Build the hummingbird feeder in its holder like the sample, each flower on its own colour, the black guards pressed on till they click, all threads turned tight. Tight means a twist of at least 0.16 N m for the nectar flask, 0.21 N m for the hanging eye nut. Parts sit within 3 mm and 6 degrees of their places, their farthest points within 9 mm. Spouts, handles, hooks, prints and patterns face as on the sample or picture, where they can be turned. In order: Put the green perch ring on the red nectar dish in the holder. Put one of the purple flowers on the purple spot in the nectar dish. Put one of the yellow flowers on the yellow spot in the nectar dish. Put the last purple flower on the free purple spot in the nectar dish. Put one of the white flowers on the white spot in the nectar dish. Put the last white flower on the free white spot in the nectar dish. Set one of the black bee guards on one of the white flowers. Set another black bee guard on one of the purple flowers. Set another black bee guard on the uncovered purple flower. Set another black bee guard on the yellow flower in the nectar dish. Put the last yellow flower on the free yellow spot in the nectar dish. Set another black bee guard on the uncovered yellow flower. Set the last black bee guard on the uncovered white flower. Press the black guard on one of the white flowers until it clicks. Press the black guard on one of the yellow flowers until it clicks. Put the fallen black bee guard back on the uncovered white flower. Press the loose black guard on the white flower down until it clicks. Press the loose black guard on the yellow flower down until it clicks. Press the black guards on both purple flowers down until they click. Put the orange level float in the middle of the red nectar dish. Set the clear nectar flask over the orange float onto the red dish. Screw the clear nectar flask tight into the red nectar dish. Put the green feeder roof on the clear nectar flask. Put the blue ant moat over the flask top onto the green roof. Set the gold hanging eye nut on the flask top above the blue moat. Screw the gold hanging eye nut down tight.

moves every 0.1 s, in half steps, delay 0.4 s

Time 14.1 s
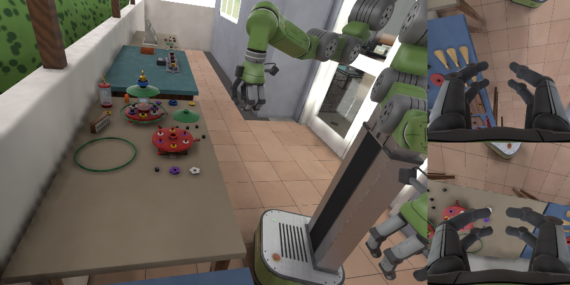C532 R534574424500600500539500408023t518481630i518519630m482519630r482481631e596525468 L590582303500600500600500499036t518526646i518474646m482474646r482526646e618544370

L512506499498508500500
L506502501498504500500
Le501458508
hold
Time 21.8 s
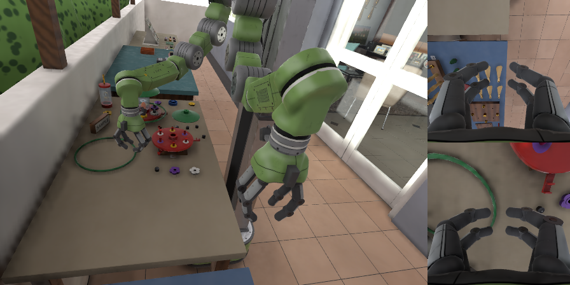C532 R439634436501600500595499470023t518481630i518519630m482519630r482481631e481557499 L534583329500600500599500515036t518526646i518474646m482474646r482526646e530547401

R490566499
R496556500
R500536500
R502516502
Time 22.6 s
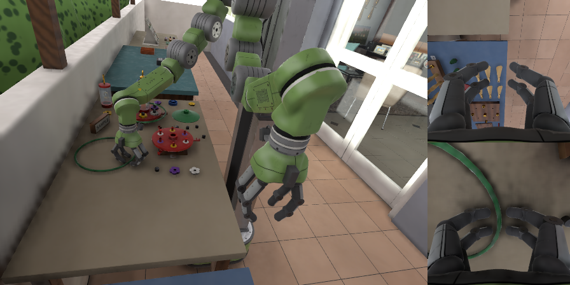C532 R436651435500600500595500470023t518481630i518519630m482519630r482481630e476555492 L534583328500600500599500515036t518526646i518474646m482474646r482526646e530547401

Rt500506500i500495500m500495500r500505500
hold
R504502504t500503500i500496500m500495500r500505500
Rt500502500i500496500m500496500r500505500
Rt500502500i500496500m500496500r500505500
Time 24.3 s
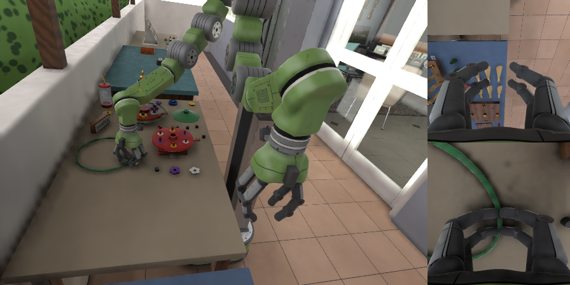C532 R436650435500600500595500470001t518492629i518509629m482509629r482492629e476555493 L534583328500600500599500515036t518526646i518474646m482474646r482526646e530547401

R500458502
R502450502
R517446506502506502500
R533434508502512502500
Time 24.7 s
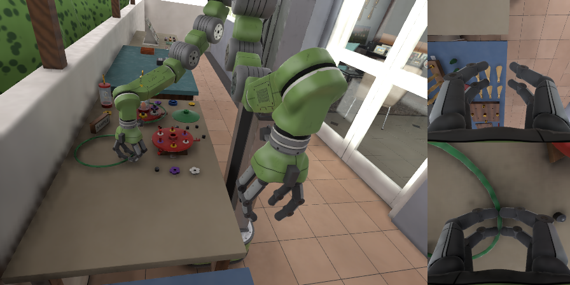C532 R436646435500600500595500470001t518492629i518509630m482509629r482492629e478556494 L534583329500600500599500515036t518526646i518474646m482474646r482526646e530547401

R549422511502518504500
R559414514502522504500
R571418516504522504500
R581432517504522502500
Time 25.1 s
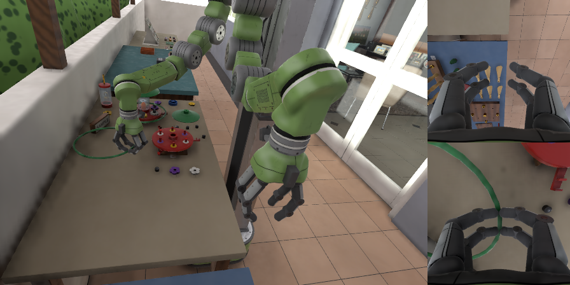C532 R438636435499600500595501468001t518492629i518509630m482509629r482492629e480556497 L534583328500600500599500515036t518526646i518474646m482474646r482526646e530547401

R594458520504522502500
R604484523504522502500
R610502524504522502500
R610514522504522502500
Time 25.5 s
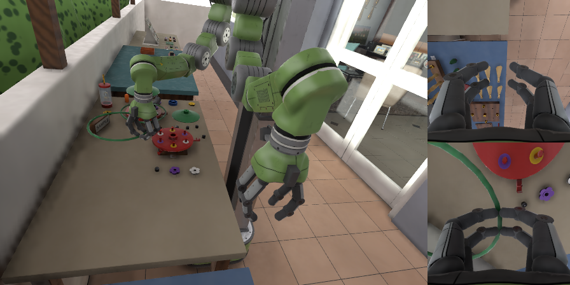C532 R452617438495600501588505453001t518492629i518509630m482509629r482492629e491558506 L535583329500600500599500515036t518526646i518474646m482474646r482526646e530547401

R598530521506524503500
R584544519506524503500
R565546515504522502500
R549540511502520502500
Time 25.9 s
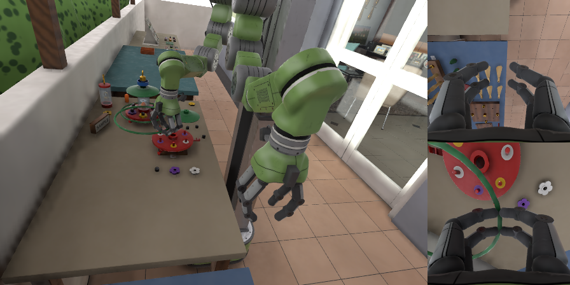C532 R474616442493600504579508440001t518492629i518509630m482509629r482492629e501562513 L534583329500600500599500515036t518526646i518474646m482474646r482526646e530547401

R533530508502518502500
R523520507502512500500
R512510503500506500500
R506504503500502500500
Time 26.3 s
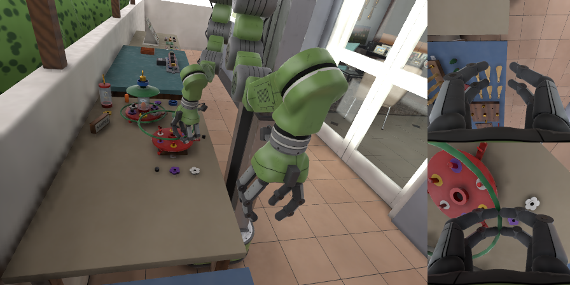C532 R487624445492599508570511429001t518492630i518509630m482509629r482492629e505565516 L535583329500600500599500515036t518526646i518474646m482474646r482526646e530547401

hold
hold
hold
hold
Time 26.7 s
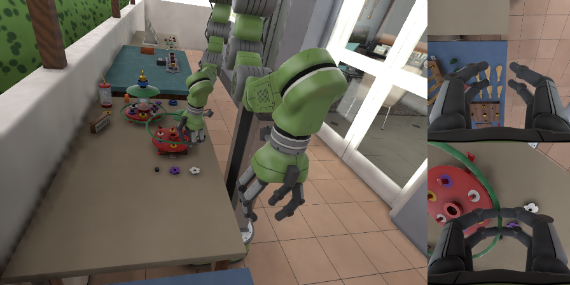C532 R491628446492599509564512424001t518492630i518509630m482509629r482492629e507566516 L535583329500600500599500515036t518526646i518474646m482474646r482526646e530547401

R500498502
R498498502
hold
R500500502
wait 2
R500512504496500496500i500474479m500474482r500526479
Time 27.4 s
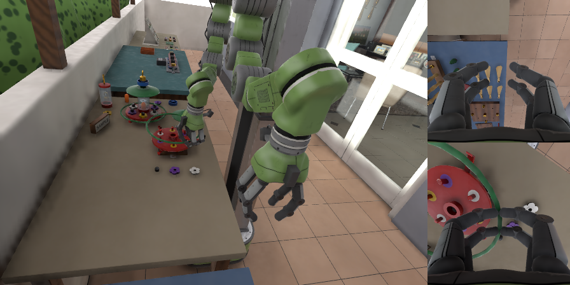C532 R491628445492599509564512424001t518492630i518509630m482509629r482492629e507566516 L535583329500600500599500515036t518526646i518474646m482474646r482526646e530547401

R499524506495500489500
R497534508495500489500
R498532504
R500522504498500498500
hold
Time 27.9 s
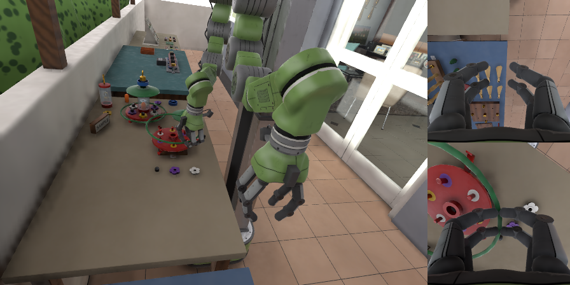C532 R491629445493599509564511424001t518492630i518509630m482509629r482492629e506567517 L535583329500600500599500515036t518526646i518474646m482474646r482526646e530547401

hold
R500504502498500502500
R500510500496500502500
R500516500
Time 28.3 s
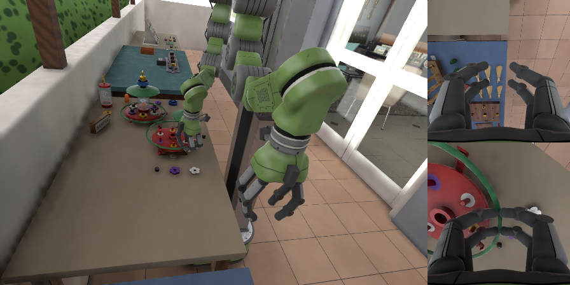C532 R490635446498600506565506424001t518492630i518509630m482509629r482492630e506569518 L534583329500600500599500515036t518526646i518474646m482474646r482526646e530547401

R500516502
R500518502
R500516502
R502512502
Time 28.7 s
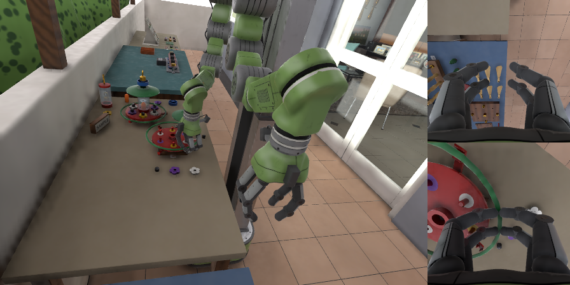C532 R490636446498600505565505424001t518492630i518509630m482509629r482492630e506569519 L535583329500600500599500515036t518526646i518474646m482474646r482526646e530547401

hold
hold
hold
Rt500508494i500485490m500486492r500515490
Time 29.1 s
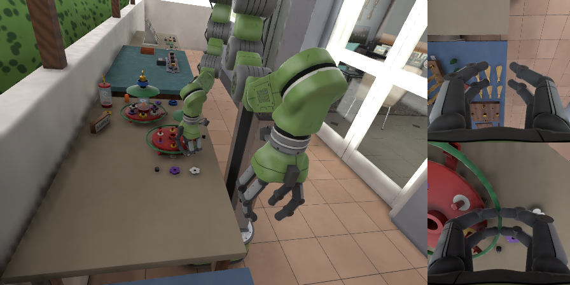C532 R490640446498600505565505424001t518492629i518509630m482509629r482492630e506570519 L534583329500600500599500515036t518526646i518474646m482474646r482526646e530547401

Rt500499500i500499500m500499500r500501500
Ri500501500m500501500r500499500
Rt500499500m500501500r500499500
Rt500498499i500502499m500501499r500498499
Rt500497500i500502500m500502500r500497500
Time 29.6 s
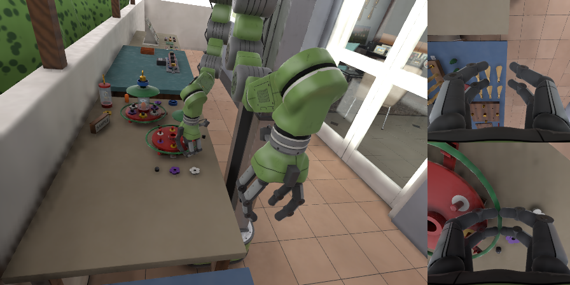C532 R490640446497600504565505424002t518492630i518509630m482509630r482492630e506570519 L535583329500600500599500515036t518526646i518474646m482474646r482526646e530547401

Rt500494500i500506500m500506500r500493500
Rt500494501i500505501m500506501r500492502
Rt500494501m500503501r500492502
Rt500495501r500493502
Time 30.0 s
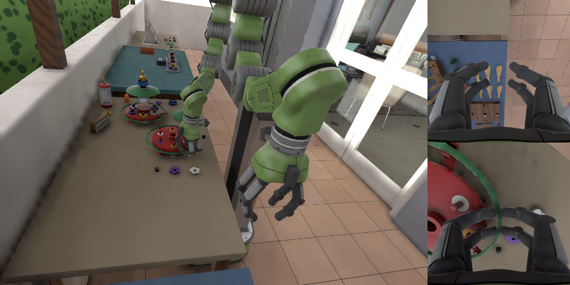C532 R490640446497600504565505424006t518489630i518511630m482511630r482490629e506570519 L535583329500600500599500515036t518526646i518474646m482474646r482526646e530547401

R499498506r500494502
R499492506t500497502
R500480504t500499502r500497503
R500466502498500500500t500502501r500499502
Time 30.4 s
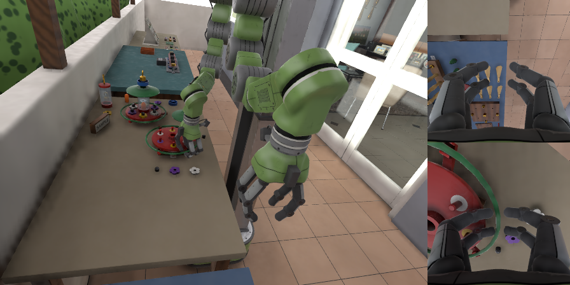C532 R491640445497600504565505424016t518484630i518516631m482516631r482485629e506570518 L535583328500600500599500515036t518526646i518474646m482474646r482526646e530547401

R500452502496500500500t500503500r500503500
R500440502494500497500t500503499
R500440502494500497500r500503499
R500448502496500498500r500502499
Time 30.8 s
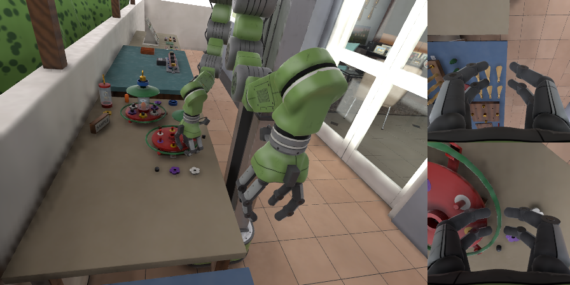C532 R490638446498600504565505424019t518481631i518516631m482516631r482480632e506570519 L534583329500600500599500515036t518526646i518474646m482474646r482526646e530547401

R502466502498500498500
R502484502
hold
hold
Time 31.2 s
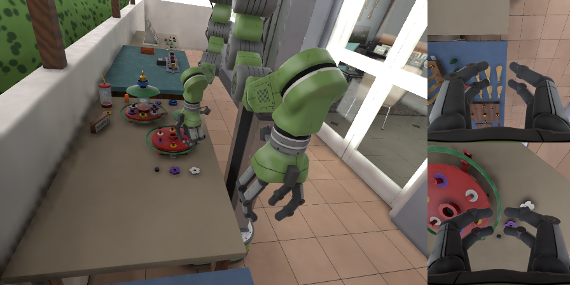C532 R490626446499600500565501424016t518484631i518516631m482516631r482483631e506568521 L535583329500600500599500515036t518526646i518474646m482474646r482526646e530547401

hold
Rt500493506i500507506m500507506r500494506
Rt500476516i500524516m500524516r500476516
Rt500458517i500539517m500539517r500461517
